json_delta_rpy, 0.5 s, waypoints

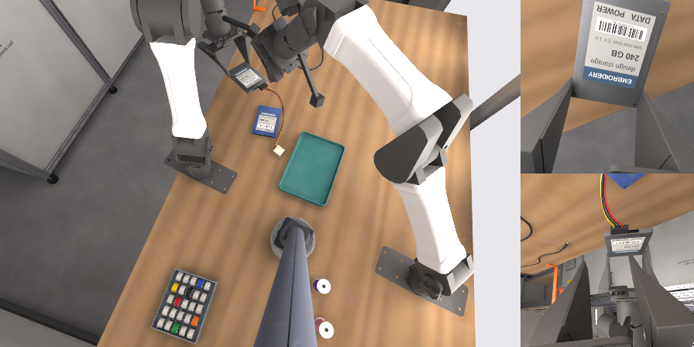R 328 206 143, 24 55 -80, -95 32 -7, 44. L 354 342 83, -11 -25 -96, -93 38 1, 69. Camera -109 27 621, 34 18 -92, 47 -88 0

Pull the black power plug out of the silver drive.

{"right": {"position": {"x": 0.1, "y": -0.1, "z": -0.2}}, "left": {"position": {"x": 0.2, "y": 0.0, "z": 1.6}, "rotation": {"roll": -0.3, "pitch": 0.2, "yaw": 2.5}, "grip": 0.79}}
